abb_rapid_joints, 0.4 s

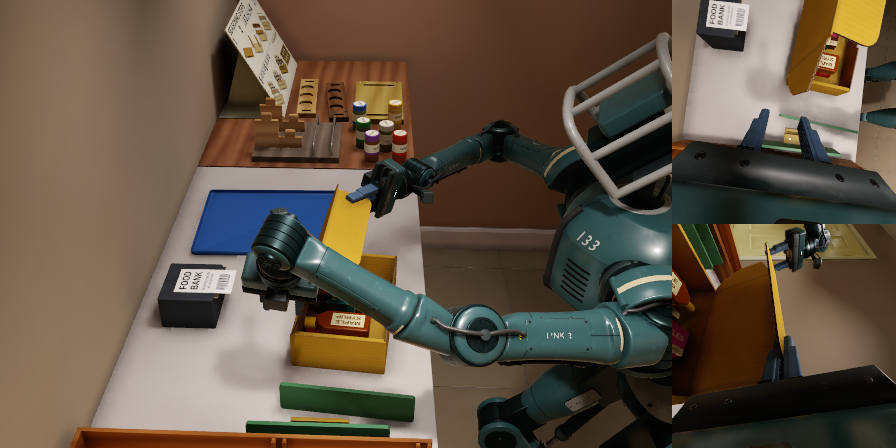R joints 63 66 -65 118 -105 -3 -96, 523 -134 233, 64 75 14, -24 2 97, 2. L joints 97 18 -43 34 -103 111 -77, 622 198 241, 6 -45 -89, -99 8 -11, 41. Torso joints 279. Base. Camera 492 1126 1005, 4 -84 -55, -100 -5 -1
T_ROB_R: MoveAbsJ [63.2,66.2,-64.6,118.4,-104.5,-2.7,-95.8], vmax, fine, tool0;
T_ROB_R: g_MoveTo 2.1;
T_ROB_L: MoveAbsJ [96.9,17.5,-43.1,33.5,-102.8,110.7,-76.8], vmax, fine, tool0;
T_ROB_L: g_MoveTo 40.6;
Set_torso [278.9];
Set_base [0.0,0.0,0.0];

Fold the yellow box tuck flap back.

T_ROB_R: MoveAbsJ [67.8,64.6,-60.0,117.2,-96.6,15.2,-83.7], vmax, fine, tool0;
T_ROB_R: g_MoveTo 40.1;
T_ROB_L: MoveAbsJ [93.4,16.7,-43.2,38.0,-101.9,109.4,-73.5], vmax, fine, tool0;
Set_base [0.1,-0.1,0.0];
